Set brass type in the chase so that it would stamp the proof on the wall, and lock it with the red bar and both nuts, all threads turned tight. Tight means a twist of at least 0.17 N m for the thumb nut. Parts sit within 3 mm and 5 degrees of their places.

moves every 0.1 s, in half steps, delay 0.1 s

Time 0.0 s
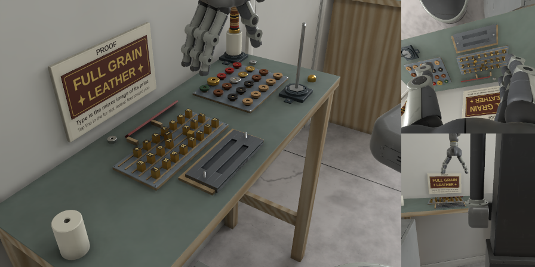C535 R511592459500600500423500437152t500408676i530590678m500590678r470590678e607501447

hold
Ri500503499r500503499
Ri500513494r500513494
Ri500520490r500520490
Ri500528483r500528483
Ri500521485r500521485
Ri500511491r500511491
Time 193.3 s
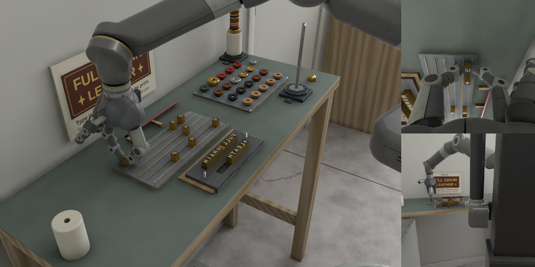C535 R449650442496600503418495557011t500481676i530621661m500515678r470619662e546550444

R502494499t500510496i500492506m500485494r500492506
R502486499i500492506r500492506
R504472500i500492505r500492505
R511462500i500492505r500492505
R532464498501500502500i500492505r500492505
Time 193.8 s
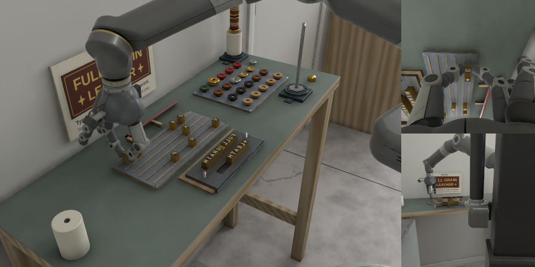C535 R450645442495600503418495557011t500481676i530608670m500515678r470607670e548547444

R558478493503500503500i500492505r500492505
R579488492504500505500i500492504r500493504
R589496490502500506500
R594498491504502505500e564428503
R594500491503502503500i500496502r500498500e565436499
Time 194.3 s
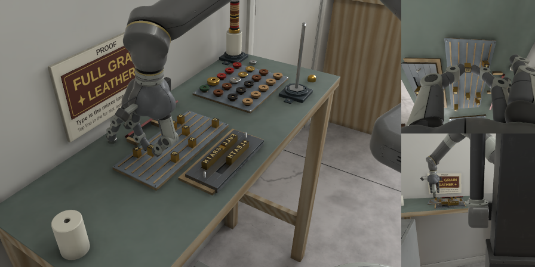C535 R471642440490599506419488557011t500481676i530598675m500515678r470599675e564526444

R594500491503500503500
R596500490503500503500i500497501r500498501
R596500490504500505500r500498501
R594500491504500505500
R587500491503502503500
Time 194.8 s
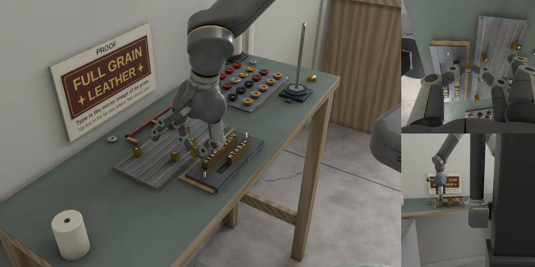C535 R497642437485598510420482557011t500481676i530594676m500515678r470595676e583511440

R579500492503502503500
R559502495
R535502496502500499500
R514504498
R504508500
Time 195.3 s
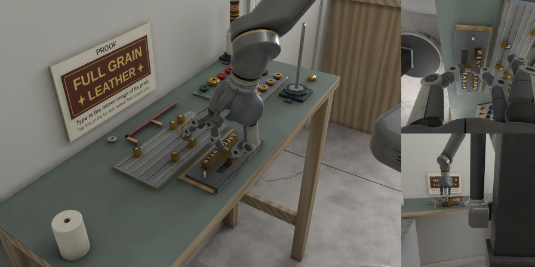C535 R510643436483598512420479557011t500481676i530594676m500515678r470595676e592506437

R500508500
R500504500
hold
R500500500
hold
hold
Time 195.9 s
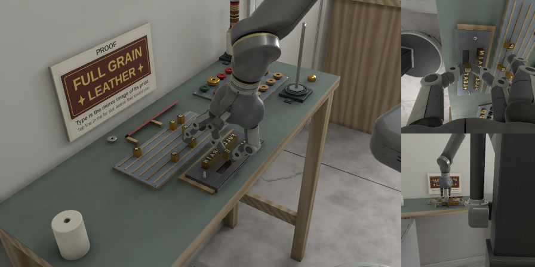C535 R510644436483598512420479557011t500481676i530594676m500515678r470595676e591506437

hold
R500510500
R500520500
R501522502
R502518504
R501510502
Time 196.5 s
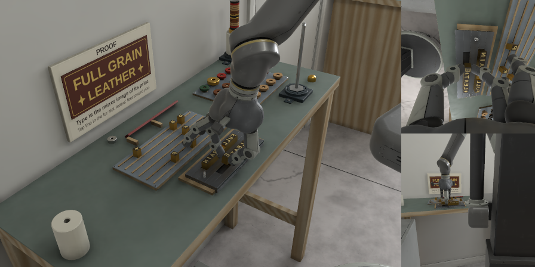C535 R510648436484598512420480557011t500481676i530594676m500515678r470595676e588508438

R502506499
hold
R504502498497500499500
R503502503496500495500
R500504506494500492500
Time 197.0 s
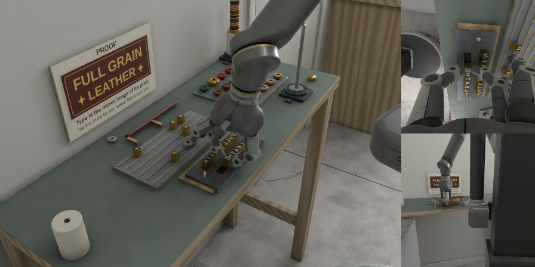C535 R511649436484598511420481557011t500481676i530594676m500515678r470595676e587508438

R498504505494500492500
R497502503495500493500
hold
hold
hold
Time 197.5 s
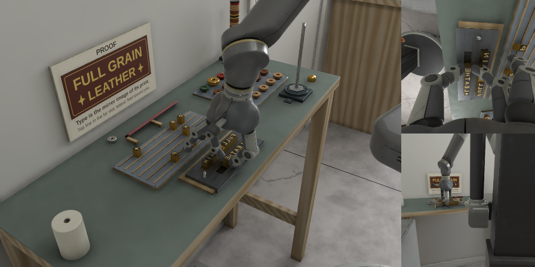C535 R511650437490599507419487558011t500481676i530594676m500515678r470595676e585509441

R500502500t500505498m500492497
Rt500499500m500499500
Rt500498500m500501500
Rt500497500m500502500
Rt500496500m500503500
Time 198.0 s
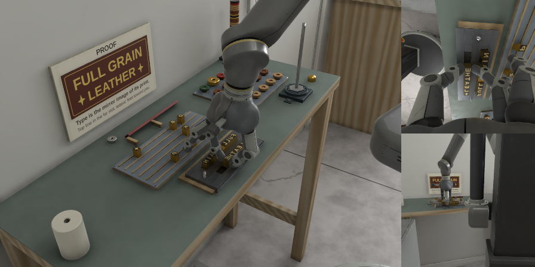C535 R511650437490599507419487558013t500480675i530594676m500517678r470595676e585509441

Rm500503500
Rm500504500
Rt500497501
R500496500t500497501
R500488500m500504501
